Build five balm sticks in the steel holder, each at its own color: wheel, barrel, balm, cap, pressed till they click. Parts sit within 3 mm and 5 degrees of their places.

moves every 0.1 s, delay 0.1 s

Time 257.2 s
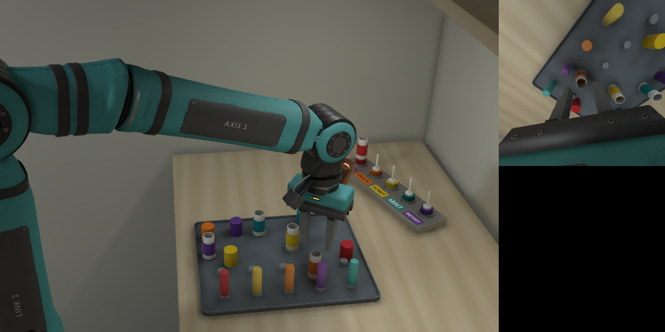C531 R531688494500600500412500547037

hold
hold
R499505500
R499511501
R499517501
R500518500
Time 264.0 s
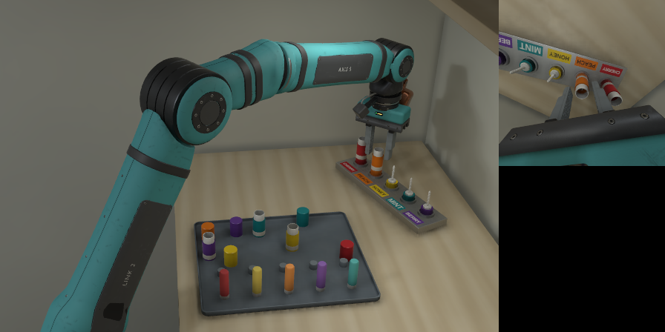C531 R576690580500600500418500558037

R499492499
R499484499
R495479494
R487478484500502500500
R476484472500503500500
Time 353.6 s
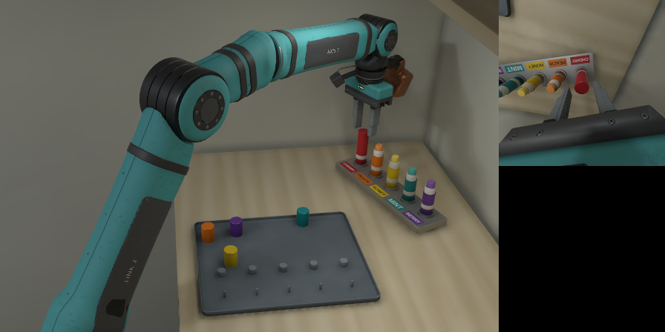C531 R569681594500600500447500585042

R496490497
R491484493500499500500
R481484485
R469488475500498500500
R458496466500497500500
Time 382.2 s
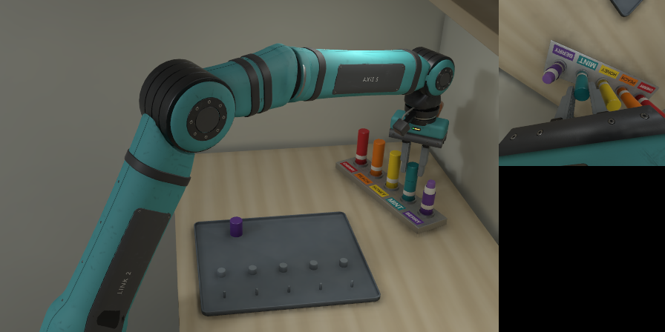C531 R589685553500600500412500547025

hold
R499503499
R499506499
R499508499
R499510500
R499511500
R499510500
R499505499
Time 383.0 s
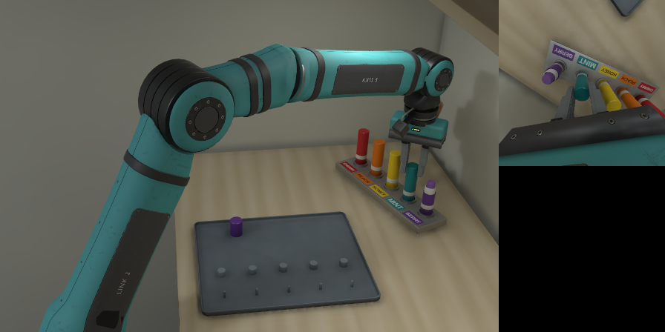C531 R588686553500600501412500547025

R499501499
R499500499
hold
R499500499
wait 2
R499500499500500500516
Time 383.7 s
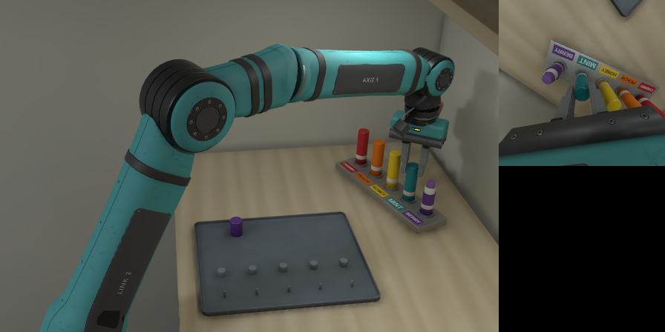C531 R589686553500600500412500547025

hold
hold
hold
R499493499
R499485499
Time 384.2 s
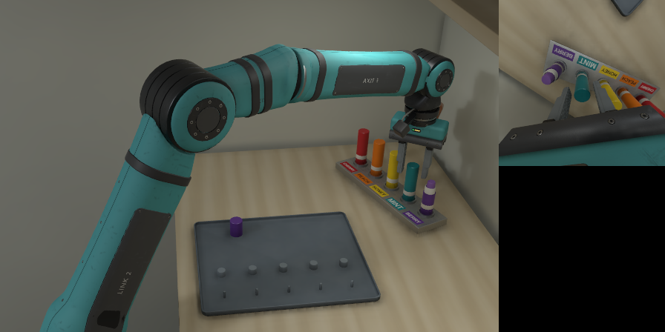C531 R589686553500600500412500547041

R498474499
R496465499
R490461497
R483463495
R474469492
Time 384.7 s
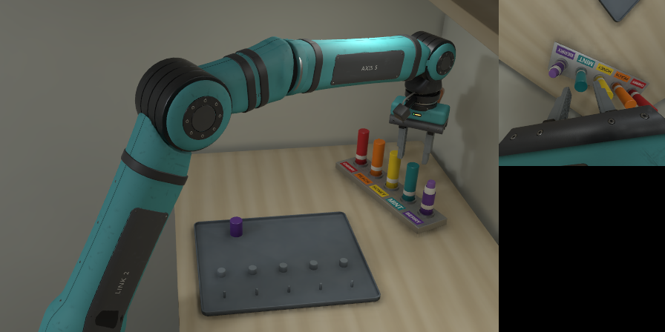C531 R587675553500600500412500547041

R466477490
R460486488
R456493487
R453499486
R451503486
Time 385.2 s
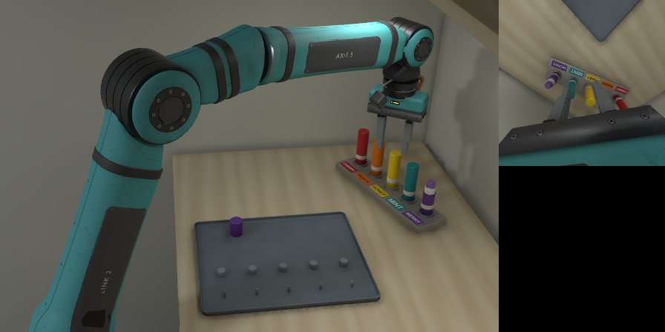C531 R573669549500600500412500547041

R449507485
R448511485
R447514484
R445516484
R444518484
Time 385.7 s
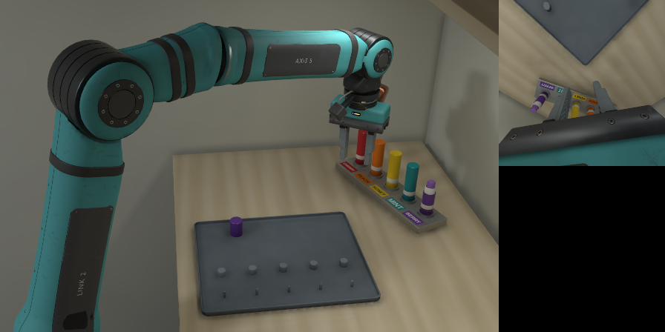C531 R553673544500600500412500547041

R442519483
R440520483
R438521482
R437522482
R436522481
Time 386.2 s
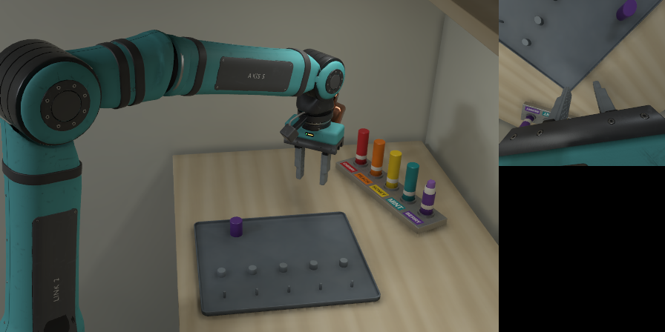C531 R532680538500600500412500547041

R436522481
R436522481
R439522482
R444520484
R453517486
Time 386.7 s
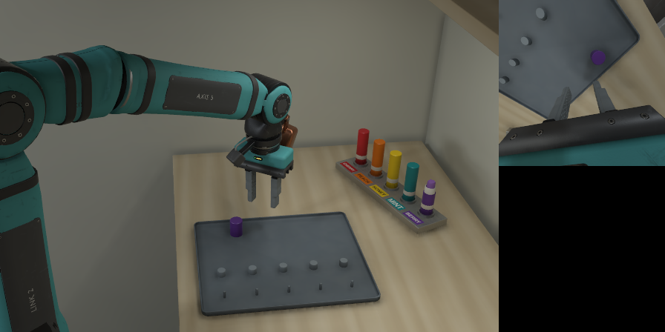C531 R505691531500600500412500547041

R464512489
R476507493
R487503496
R494500498
hold
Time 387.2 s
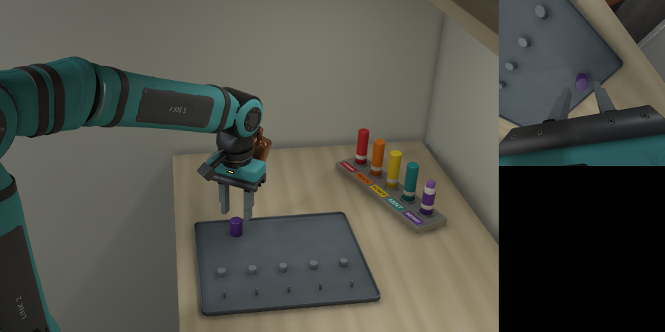C531 R493695528500600500412500547041

hold
hold
R499505499
R499511499
R499517499
R499518499
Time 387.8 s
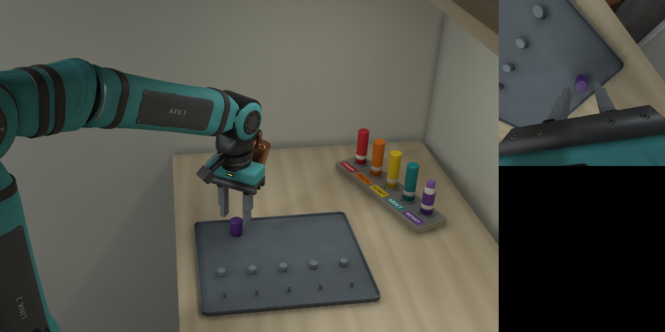C531 R493697528500600500412500547041

R500515500
R499511500
R499506499
hold
hold
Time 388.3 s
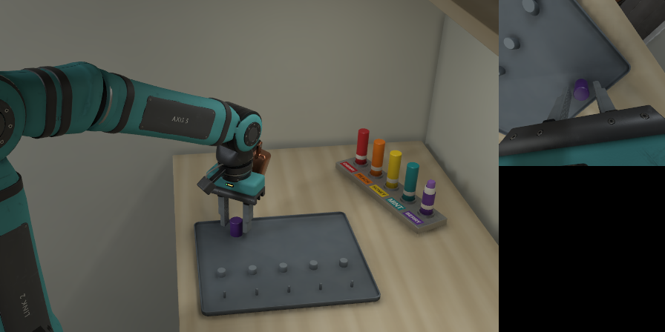C531 R493703528500600500412500547041

hold
R499499500500500500460
hold
hold
hold
R500497499
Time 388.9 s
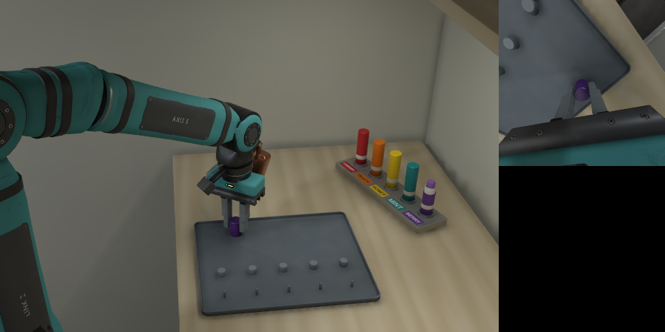C531 R493703528500600500412500547026

R500490499
R502482499
R511475501500499500500
R525473503
R542476505500498500500
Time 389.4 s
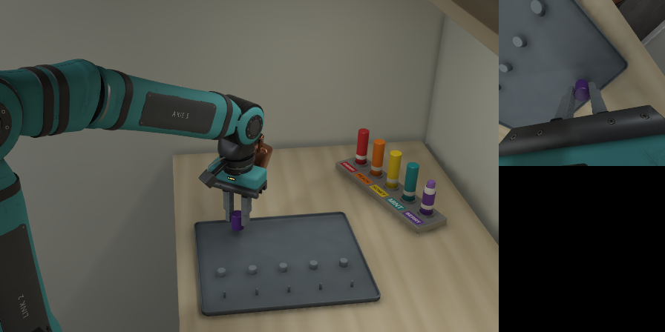C531 R494699528500600500412500547026

R554480507500497500500
R562483507500496499500
R565484508
R566485508500497499500
R566485508500497499500
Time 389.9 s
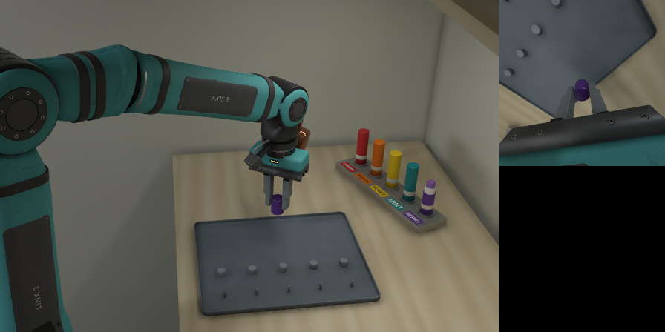C531 R514691531499600500410499543026

R566485508500496499500
R566484508
R567484508500497499500
R566484508500497500500
R566485508500497500500
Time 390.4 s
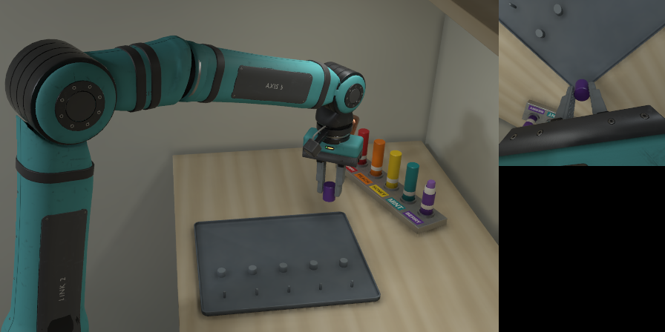C531 R544685534500600500408500539026

R566485508500497500500
R566485508500496499500
R566484508
R566484508500497499500
R565485508500497499500
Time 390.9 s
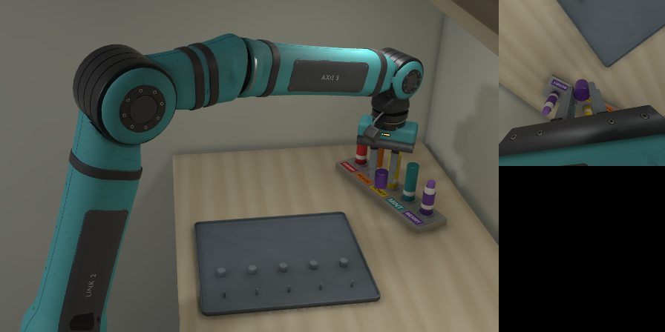C531 R568680537500600500406499535026

R561487507500497500500
R554490506500497500500
R540496504
R526503502500498499500
R513504501
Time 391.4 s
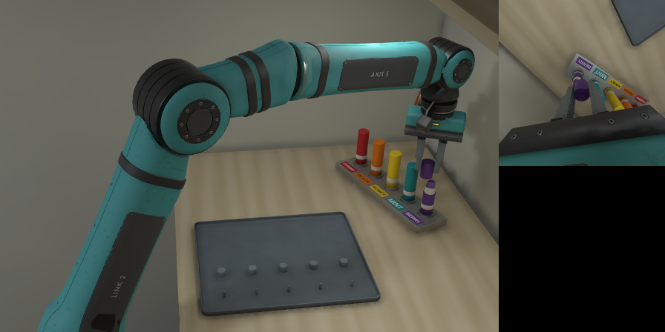C531 R593675539499600500405499532026

hold
hold
R499499500
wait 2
R499505499
R499511499
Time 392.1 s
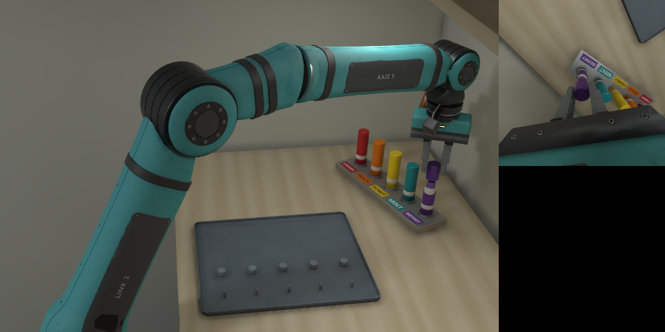C531 R595677540500600500405500531026

R499515499
R499515499
R499513499
R499511499
R499509500
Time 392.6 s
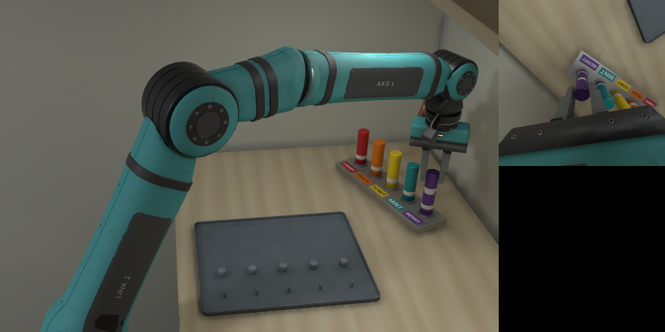C531 R595682540500600500405500531026

R499508500
hold
hold
R499500499
hold
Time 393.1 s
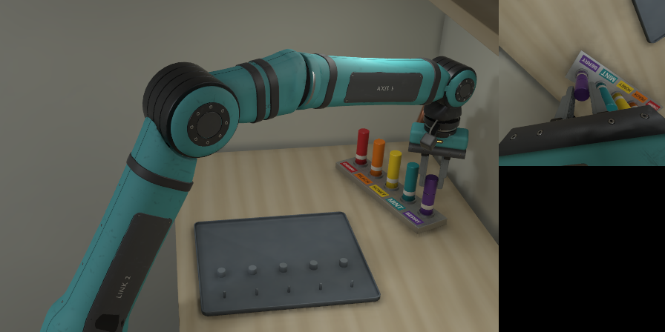C531 R595685540500600500405500531026

hold
R499503499
R499506499
R499508499
R499510499
R499511499
R499510499
R499506499
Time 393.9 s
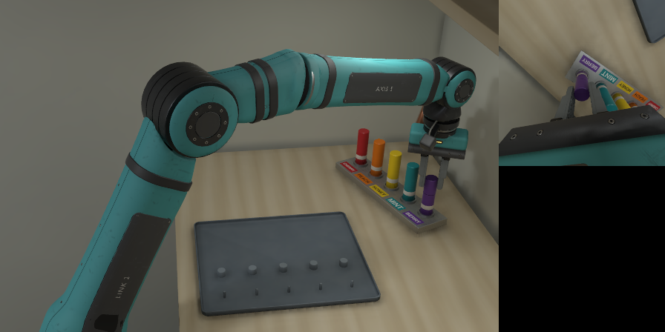C531 R595685539501600500405500531026

R499501500
R499500500
hold
R499500499
hold
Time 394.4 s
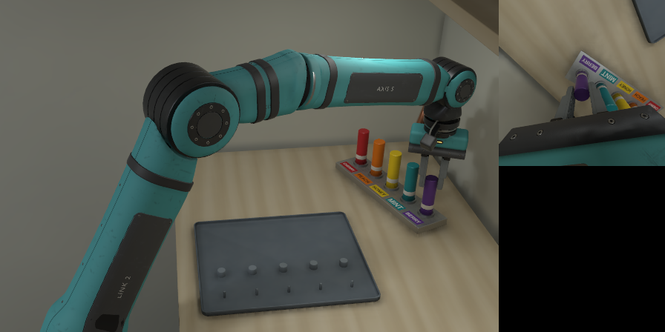C531 R595686540500600500405500531026

hold
R499500499500500500522
hold
hold
hold
R499493499
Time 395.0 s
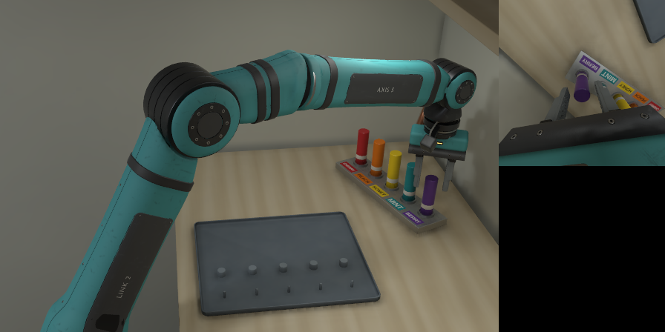C531 R595686540500600500405500531048

R499485499
R499474499
R498465499
R496459498
R493456496
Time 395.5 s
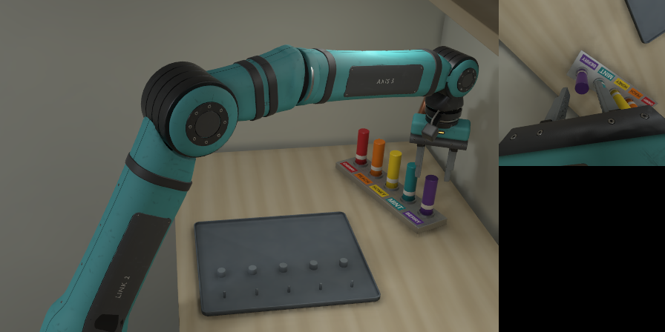C531 R595678539500600500405500531048

R485461492
R476470487
R471481485
R472490486
R479495490
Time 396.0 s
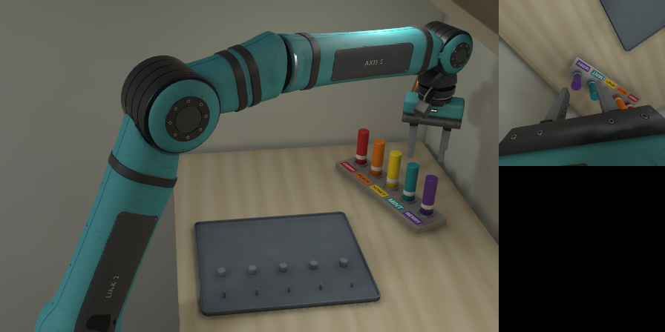C531 R589667536500600500405500531048

hold
hold
R498499498
hold
hold
hold
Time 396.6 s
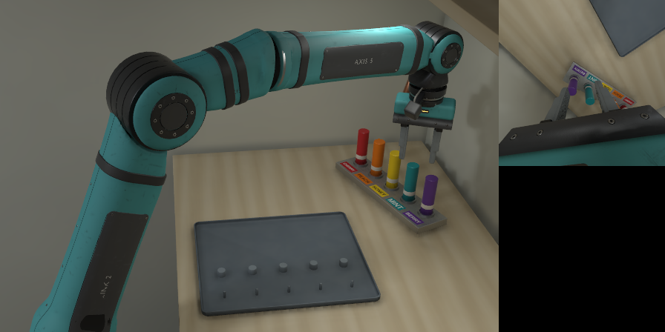C531 R584666534500600500405500531048

hold
R498498499
hold
hold
R499498499
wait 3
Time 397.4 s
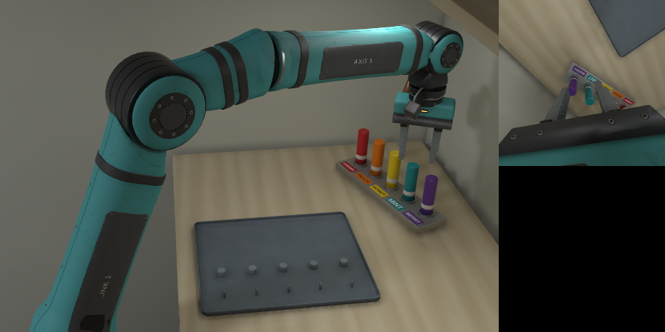C531 R584666534500600500405500531048

R499498499
hold
hold
hold
hold
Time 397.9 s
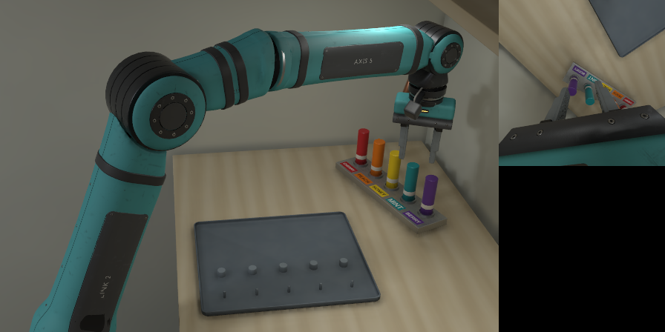C531 R584666534500600500405500531048

done
